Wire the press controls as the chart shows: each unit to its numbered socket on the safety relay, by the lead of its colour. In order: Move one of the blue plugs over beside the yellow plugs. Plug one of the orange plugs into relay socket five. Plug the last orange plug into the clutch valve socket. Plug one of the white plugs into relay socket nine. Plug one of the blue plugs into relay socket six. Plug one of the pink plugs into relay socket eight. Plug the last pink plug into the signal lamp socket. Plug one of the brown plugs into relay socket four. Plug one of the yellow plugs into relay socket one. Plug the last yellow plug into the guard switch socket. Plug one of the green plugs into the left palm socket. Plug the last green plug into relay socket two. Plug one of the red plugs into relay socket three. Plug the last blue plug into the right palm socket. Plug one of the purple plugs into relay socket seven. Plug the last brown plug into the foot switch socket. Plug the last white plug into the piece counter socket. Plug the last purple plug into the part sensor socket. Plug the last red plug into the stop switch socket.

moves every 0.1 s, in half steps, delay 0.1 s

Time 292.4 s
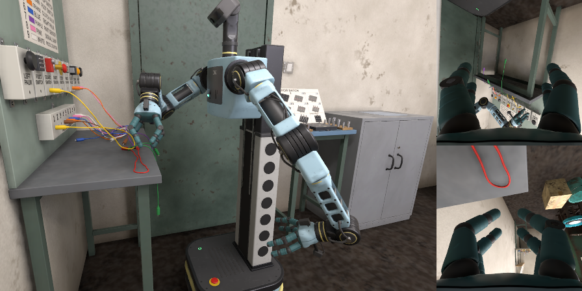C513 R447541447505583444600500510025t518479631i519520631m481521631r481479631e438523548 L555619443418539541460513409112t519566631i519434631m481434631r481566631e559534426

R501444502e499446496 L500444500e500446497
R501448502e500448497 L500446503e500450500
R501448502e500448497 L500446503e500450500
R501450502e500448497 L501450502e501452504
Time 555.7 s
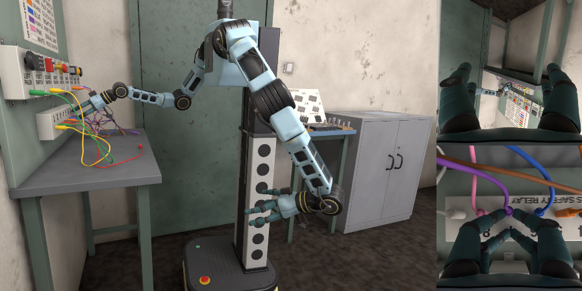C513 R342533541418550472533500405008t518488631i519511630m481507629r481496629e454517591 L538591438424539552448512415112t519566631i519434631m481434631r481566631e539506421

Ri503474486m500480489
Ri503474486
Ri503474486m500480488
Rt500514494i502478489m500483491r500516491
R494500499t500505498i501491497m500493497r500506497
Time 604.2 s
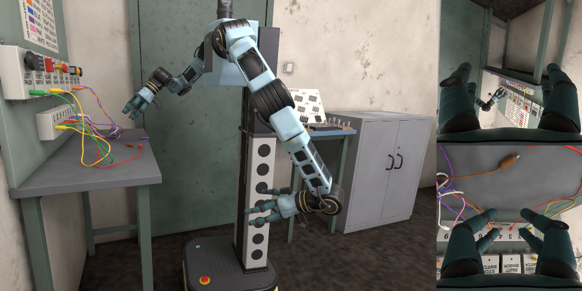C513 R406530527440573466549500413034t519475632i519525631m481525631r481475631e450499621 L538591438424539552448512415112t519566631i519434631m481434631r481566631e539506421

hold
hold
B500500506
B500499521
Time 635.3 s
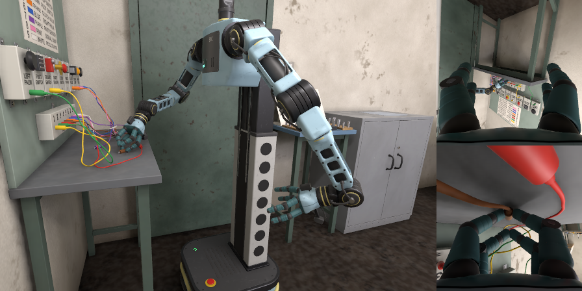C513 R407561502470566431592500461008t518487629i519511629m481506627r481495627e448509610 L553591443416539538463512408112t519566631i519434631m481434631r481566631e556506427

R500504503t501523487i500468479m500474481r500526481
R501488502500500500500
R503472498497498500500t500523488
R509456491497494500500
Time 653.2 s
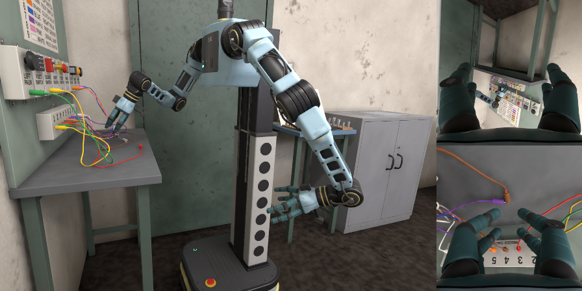C513 R394542512448585491517500401025t519479631i519521631m481521631r481479631e447518586 L552591443416539538463513408112t519566631i519434631m481434631r481566631e556506427

R492518503499496508500
R484536502495492518500
R478550503495488523500
R476550505494488526500
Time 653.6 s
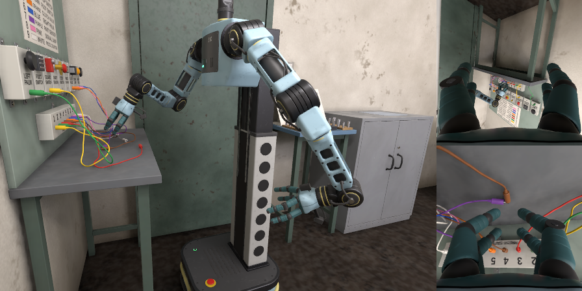C513 R393545512444582489519500402025t519479631i519521631m481521631r481479631e447518588 L552591443416539538463513408112t519566631i519434631m481434631r481566631e556506427

R476552505494488526500
R478550503491488526500
R485546503492488520500
R488540504496492515500
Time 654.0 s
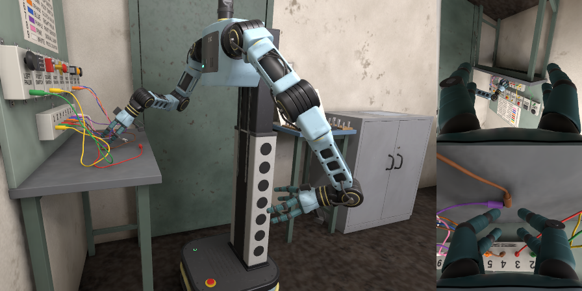C513 R388554512433572482526500403025t519479631i519521631m481521631r481479631e450519593 L552591443416539538463513408112t519566631i519434631m481434631r481566631e556506427

R495534503
R497526502498498504500
hold
R501506502
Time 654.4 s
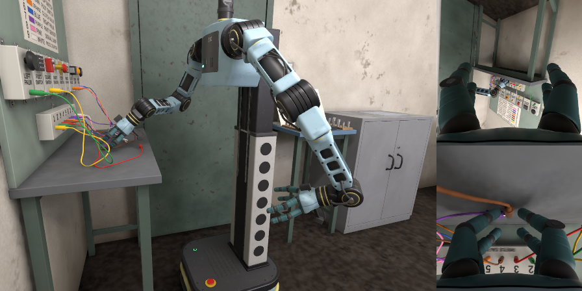C513 R386560512429567479529500404025t519479631i519521631m481521631r481479631e452519595 L552591443416539538463513408112t519566631i519434631m481434631r481566631e556506427

hold
hold
R501502502t500510500i500495500m500489500r500511500
R501500502
Rt500506500i500494500m500493500r500505500
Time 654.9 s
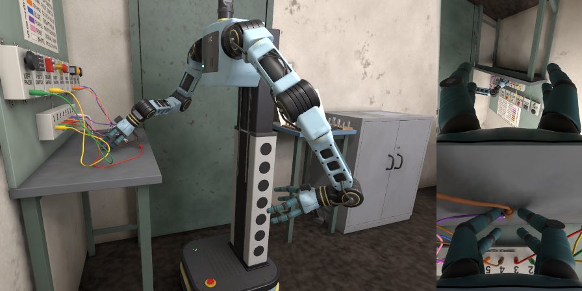C513 R386561512429567478529500404024t518480631i519520631m481520631r481480631e452519595 L553591443416539538463513408112t519566631i519434631m481434631r481566631e556506427

Rt500504500i500494500m500496500r500505500
R500506503i500494500
R500514503t500501500i500496500m500499500r500501500
R498518504t500508496i500488495m500489495r500510495
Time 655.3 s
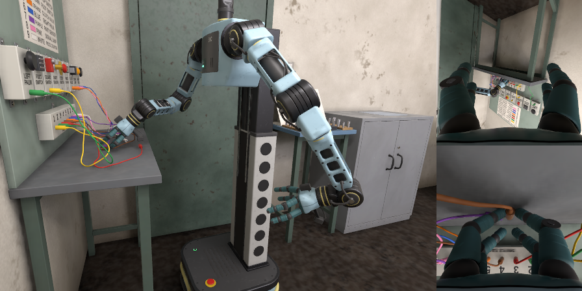C513 R386561512429567478529500404012t518488632i519516632m481511631r481488631e452519595 L553591443416539538463513408112t519566631i519434631m481434631r481566631e556506427

R498522504t501515493i500479490m500481490r500519490
Rt501515493i500479490m500481490
R499522506i500479490
Rt501515493i500476489m500484491r500516491
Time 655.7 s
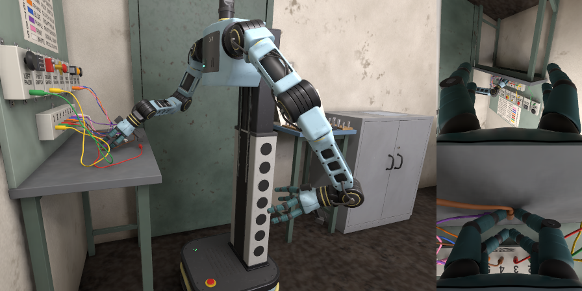C513 R386561511429566477529499404009t518490630i519515631m481505628r481494629e453519595 L553591443416539538463512408112t519566631i519434631m481434631r481566631e556506427

R499520506m500483491r500517491
R502508506503500500500t501516493i500475488m500482490r500518490
R509494509502500503500
R523480508502496503500
R538468505501488502500t500515493m500483490
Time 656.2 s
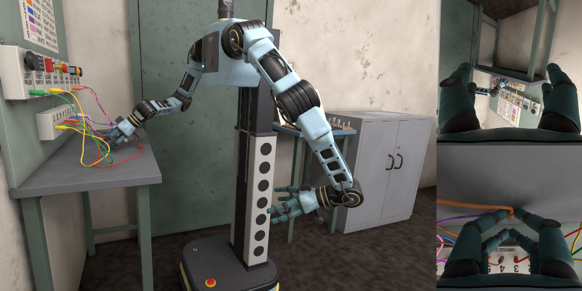C513 R387561512428566477530499404008t519490630i519515631m481505628r481494629e453519596 L552591443416539538463513408112t519566631i519434631m481434631r481566631e556506427

R553454495502476499500t500514493i500476489m500484491r500517491
R562446481502464499500
R569440469503452498500i500477490m500485492r500515492
R566440465502450499500t500513494
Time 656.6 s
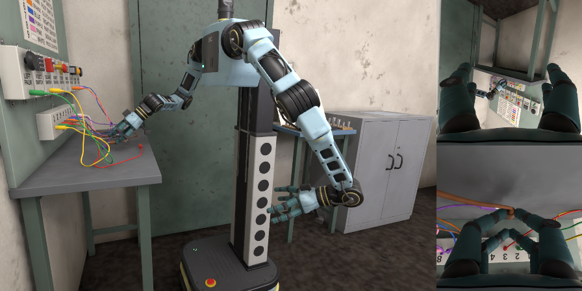C513 R397552510433566467544500410008t519490630i519515631m481505628r481494629e453517601 L553591443416539538463513408112t519566631i519434631m481434631r481566631e556506427

R546458475500462497500i500478490m500486492
R524478488
Rm500486493r500514493
R502498499500498500500t500508496i500485493m500492496r500508496
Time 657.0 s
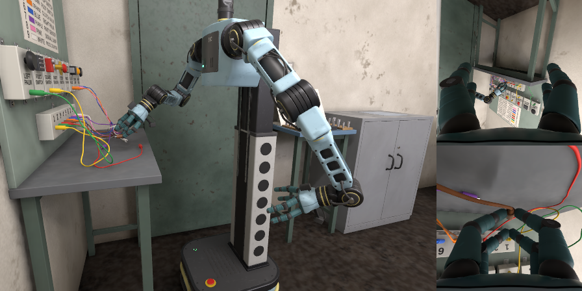C513 R404546505441567454561500421009t519490630i519515631m481505628r481494629e450514605 L552591443416539538463513408112t519566631i519434631m481434631r481566631e556506427

R500500500t500505498i500490496m500497499r500503499
R502496496
R511470478500494500500r500504498
R521440453500486500500t500507498i501489496m500495498r500505498
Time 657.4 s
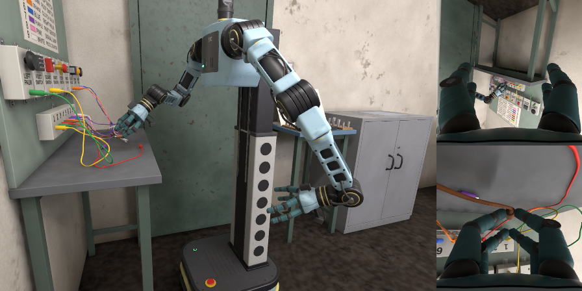C513 R405545505442567454562500421010t519489631i519515631m481506629r481493629e450514605 L552591443416539538463513408112t519566631i519434631m481434631r481566631e556506427

R528420436500482500500i501489496
R529414430500482500500i501489496
R528414429500482500500i501490496m500496498
R520416427498486501500t500506497r500504498
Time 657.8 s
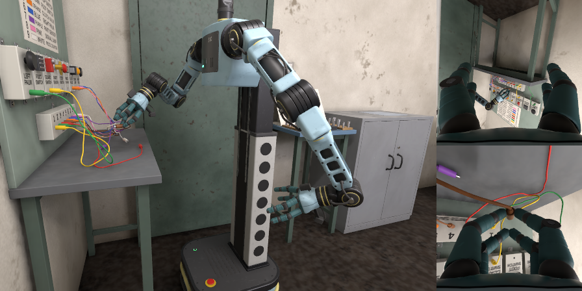C513 R409531493447567449570500428010t518489631i519515631m481506629r481493629e445514597 L552591443416539538463513408112t519566631i519434631m481434631r481566631e556506427

R509420425498498501500i501491497m500497499r500503499
R497424423497510502500m500498499
R491428421497518502500t500506498m500497499
R485430423497522502500t500507497i501490496m500495497r500505497
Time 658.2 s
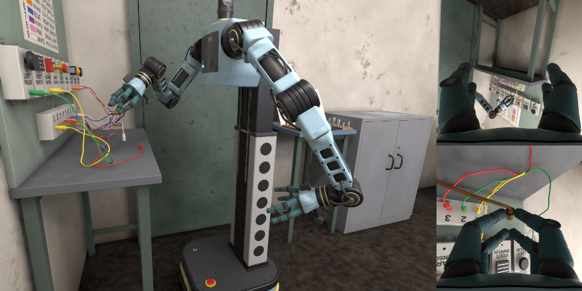C513 R410518480446566448570500428010t518489631i519515631m481506629r481493629e439514580 L552591443416539538463513408112t519566631i519434631m481434631r481566631e556506427

R474436425497524502500t500509496i501487495m500492496r500508496
R463442431496528505500t500511495i501485494m500491495r500510495
R451454441498532504500t500513494i501483493m500488494r500512494
R442466453497536502500t500515493i501480491m500485492r500515492
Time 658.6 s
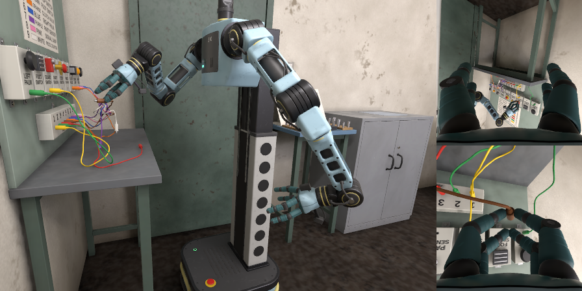C513 R405507466438565456558500418009t518489631i519514631m481505629r481494629e437509559 L552591443416539538463513408112t519566631i519434631m481434631r481566631e556506427

R436478462498540501500t500516492i501477489m500483490r500517490
R434486468498538501500i501477489
R434492476498528501500i501478490m500484491r500517491
R436496479i501478490
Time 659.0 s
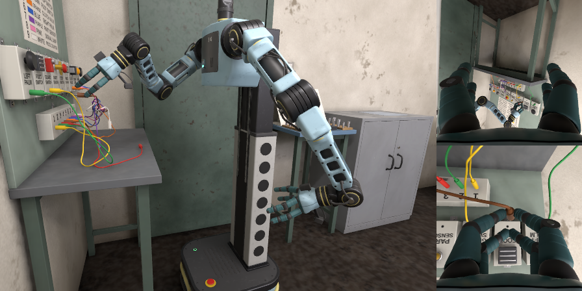C513 R393503459429565472538501407008t518489630i519513630m481505628r481494629e436501545 L552591443416539538463513408112t519566631i519434631m481434631r481566631e556506427

R438500482
R442502484
R460504492
hold
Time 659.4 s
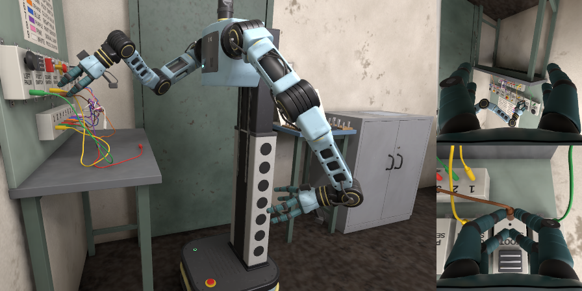C513 R383503455428565474534501406008t518489630i519514631m481505628r481494629e435495540 L552591443416539538463513408112t519566631i519434631m481434631r481566631e556506427

hold
hold
hold
hold
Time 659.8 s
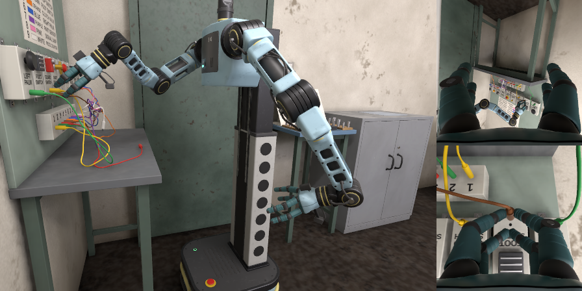C513 R381504455428565474534500406008t518489630i519514631m481505628r481494629e435494540 L552591443416539538463513408112t519566631i519434631m481434631r481566631e556506427

hold
hold
hold
hold
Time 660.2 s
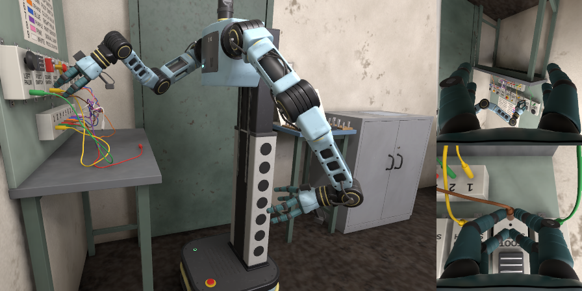C513 R381504455428564474534500406008t518489630i519514631m481505628r481494629e435495540 L552591443416539538463513408112t519566631i519434631m481434631r481566631e556506427

hold
hold
hold
hold
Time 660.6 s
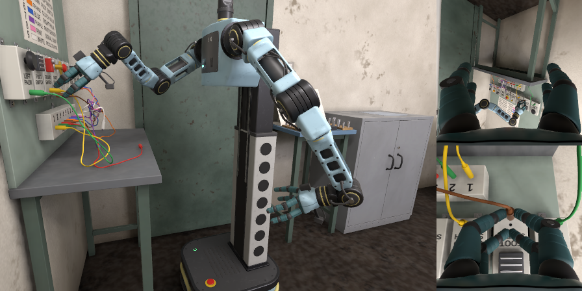C513 R381504455428564474534500406008t518489630i519514631m481505628r481494629e435495540 L552591443416539538463513408112t519566631i519434631m481434631r481566631e556506427

hold
hold
hold
hold
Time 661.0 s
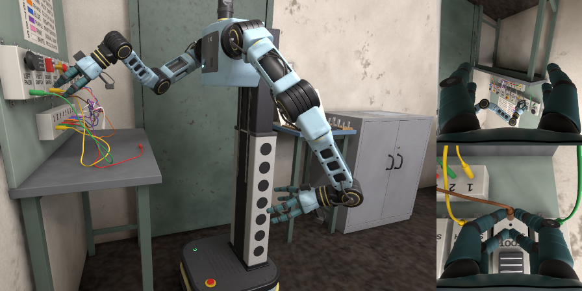C513 R381504455428564474534500406008t518489630i519514631m481505628r481494629e435495540 L552591443416539538463513408112t519566631i519434631m481434631r481566631e556506427

hold
hold
R490488497498506501500
R481480491500510503500
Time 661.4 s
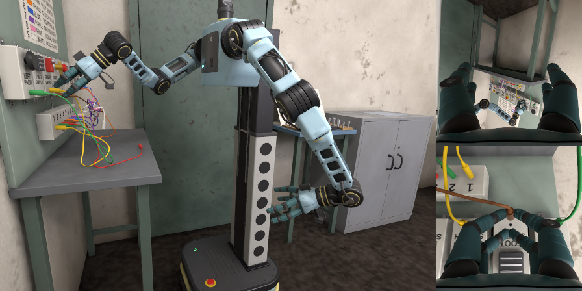C513 R381504455428564474534500406008t518489630i519514631m481505628r481494629e435495540 L552591443416539538463513408112t519566631i519434631m481434631r481566631e556506427

R476480490
R480488492498504501500
hold
R496498501
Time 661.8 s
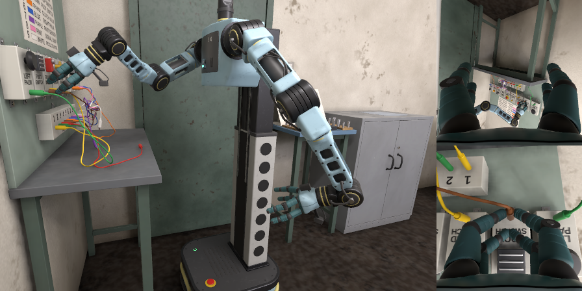C513 R377501453426564477530500405008t518489630i519514631m481505628r481494629e435490537 L552591443416539538463513408112t519566631i519434631m481434631r481566631e556506427

hold
hold
hold
hold
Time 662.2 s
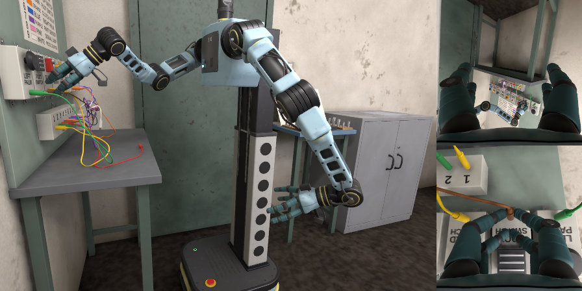C513 R376501453426563476530500405008t518489630i519514631m481505628r481494629e435490536 L552591443416539538463513408112t519566631i519434631m481434631r481566631e556506427

hold
hold
hold
hold
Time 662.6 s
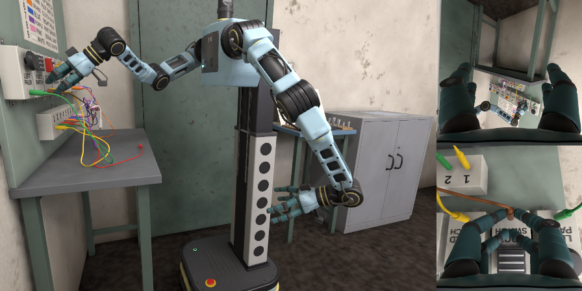C513 R376501453426563476530500405008t518489630i519514631m481505628r481494629e435490536 L552591443416539538463513408112t519566631i519434631m481434631r481566631e556506427

hold
hold
R497498502
R491498501502502499500
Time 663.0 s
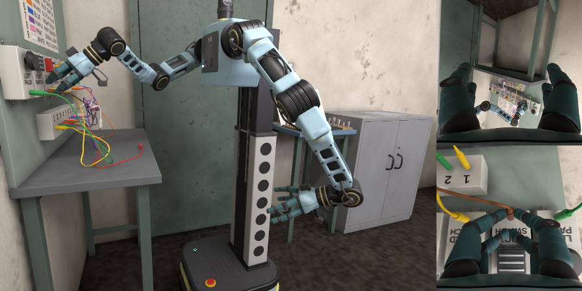C513 R376501453426563476530500405008t518489630i519514631m481505628r481494629e435490536 L552591443416539538463513408112t519566631i519434631m481434631r481566631e556506427

R487498499
R489498498500500500500
R494498499495500511500
R501498502492500520500
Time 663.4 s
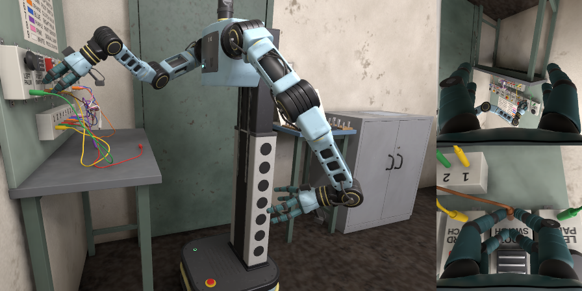C513 R374501452426564477530500405008t518489630i519514631m481505628r481494629e435489535 L552591443416539538463513408112t519566631i519434631m481434631r481566631e556506427

R502500503492500523500
R502500503491500519500
hold
R498498501
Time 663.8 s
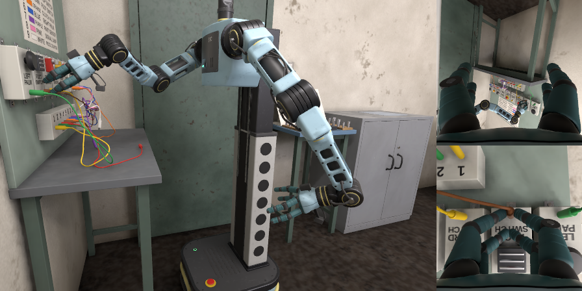C513 R374501452419553474530499405008t518489630i519514631m481505628r481494629e435492538 L553591443416539538463513408112t519566631i519434631m481434631r481566631e556506427

R493496500500500503500
R488496496
R485496496
R480498497
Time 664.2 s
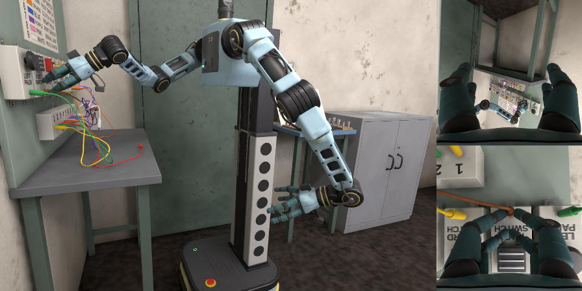C513 R374501452419552474530499405008t518489630i519514631m481505628r481494629e435493538 L553591443416539538463512408112t519566631i519434631m481434631r481566631e556506427

R480500497497500507500
R482502495495500513500t500516492i500477489m500483490r500518490
R483502497493500517500t500517492i500476488m500482489r500519489
R486504498492502520500i500475487m500481488r500520488
